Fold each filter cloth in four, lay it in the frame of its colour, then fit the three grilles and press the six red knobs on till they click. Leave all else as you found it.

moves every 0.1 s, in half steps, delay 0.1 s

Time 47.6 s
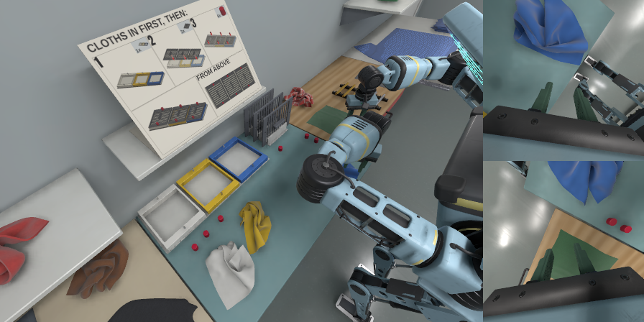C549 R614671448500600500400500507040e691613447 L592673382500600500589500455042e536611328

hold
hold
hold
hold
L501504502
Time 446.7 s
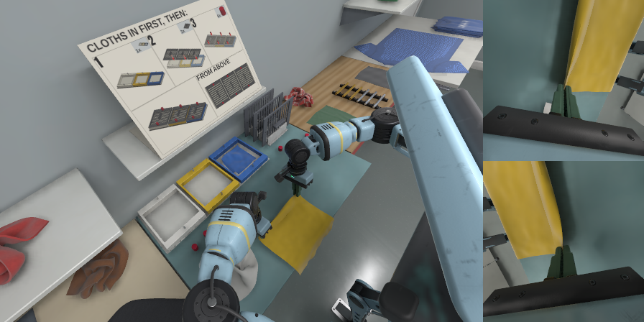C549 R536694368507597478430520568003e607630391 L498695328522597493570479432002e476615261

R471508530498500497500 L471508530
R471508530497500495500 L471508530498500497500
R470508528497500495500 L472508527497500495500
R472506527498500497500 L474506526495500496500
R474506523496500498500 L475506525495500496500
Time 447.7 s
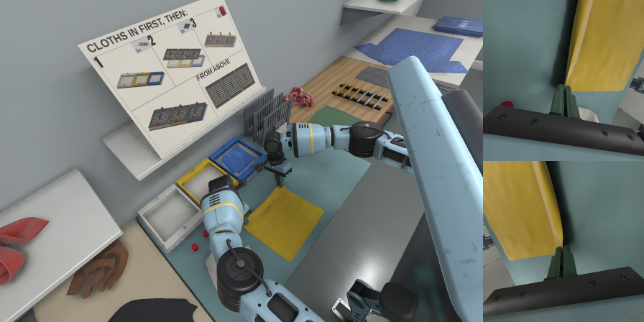C549 R522697382515595471432531566003e588633380 L484699342529595486568469434002e487626278

R487504513498500497500 L487504513
R489502509 L492502510497500499500
L494500506
R499500503500500500500
L498500501
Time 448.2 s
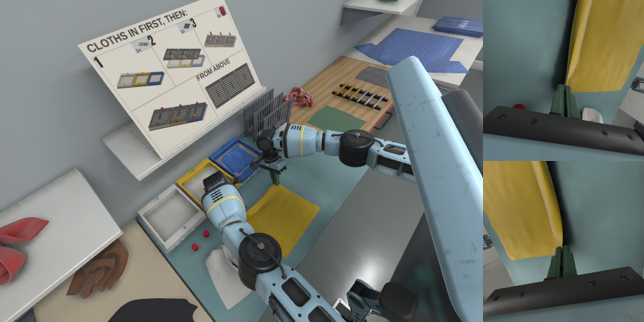C549 R519698384517594469432534566003e580633372 L481700345532593483567465435002e497630287

hold
hold
hold
R500500500500500500515 L500500500500500500515
R500500500500500500514 L500500500500500500514
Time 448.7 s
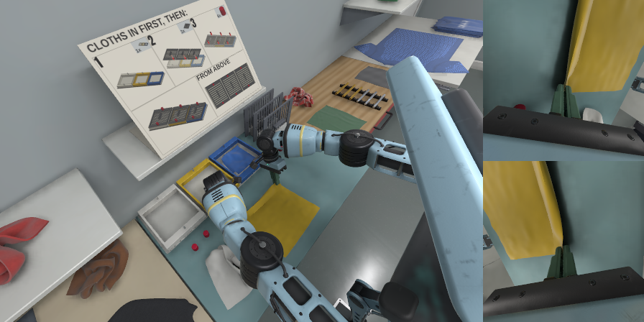C549 R519698385517594469433534566008e580633372 L481700345531593483568466435005e498631287

hold
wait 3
L500498500
R498500501 L498498501
R497496502501500502500 L497494502503500501500
R495492503502500503503 L497492502504500502500
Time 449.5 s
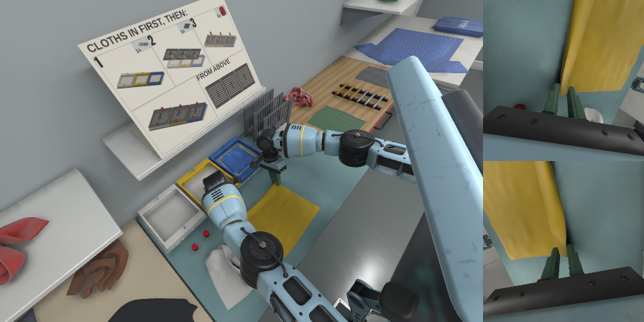C549 R519698385517594469432534566017e579633372 L481699345531593483568466435016e497630287

R494486506505500504500 L493484504505500504500
R494482506506500506500 L493480507506500506503
R494478506509500506500 L493476507508500509500
R498476504510500508505 L498476504509500511505e462462469
R506474499512498509500e542474540 L504474495508500514500e460452462
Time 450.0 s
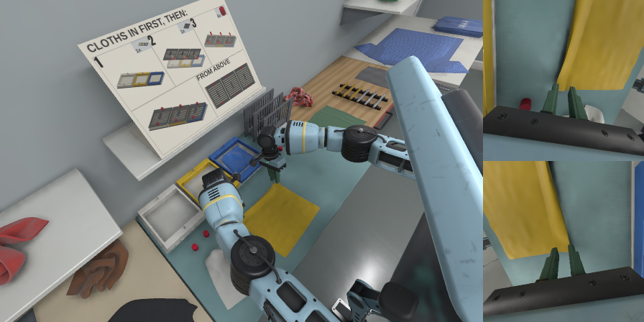C549 R517694386513596474431527567020e583630375 L479695347527596488569472433019e492625283

R515472493515498509504 L511472488507500515504
R522472486517500508500 L520472483508500516500
R529476482516500507503 L526476477508500516503
R533480477513498506500 L529480475507502515500
R532486473510498505500 L531486471504502514500
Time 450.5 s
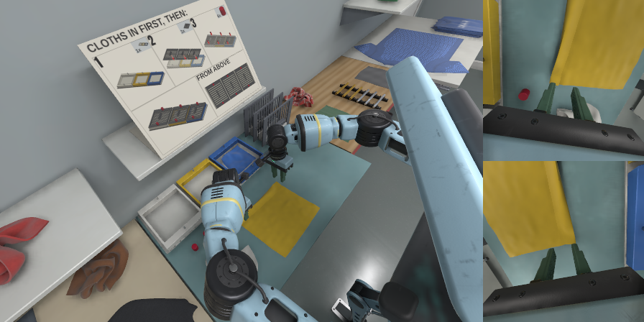C549 R523686383504599490429510569032e598623388 L484687343511599497572490431031e481611269

R535492469509500504500 L535494469504500510500e486466471
R534496467508500502504 L538496470503500508504
R532500468507500503500 L536500471501500506500
R530502472504500502500e524492511 L531502474500500504500
R522502479503500501500 L522502479500500504500
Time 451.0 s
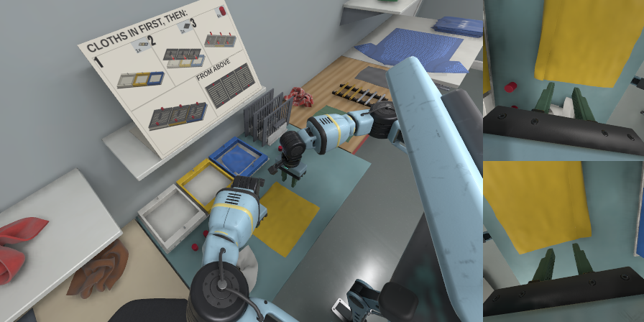C549 R532685375500600498428501570036e607621392 L493685335502600500572498431035e478604263

R514500484503500501500 L515500486
R508500490 L509500492
R504500495 L505502497500500500500
L502500499
hold
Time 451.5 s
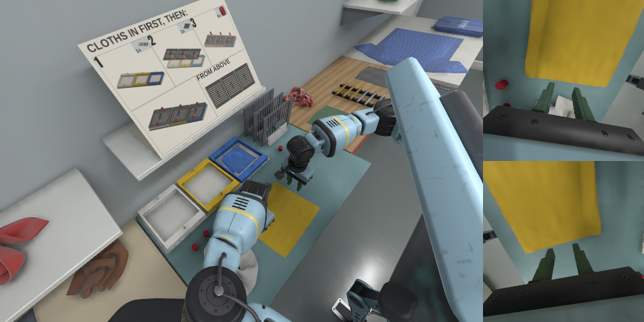C549 R535685372500600500428500570036e609621393 L497686332500600500572500431035e477603262

R500500500
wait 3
R500502500 L500504500
R498508501500498500500 L501510502
R497516502500496500500 L501516502500498500500
R496526505502496499500 L501524502500496500500
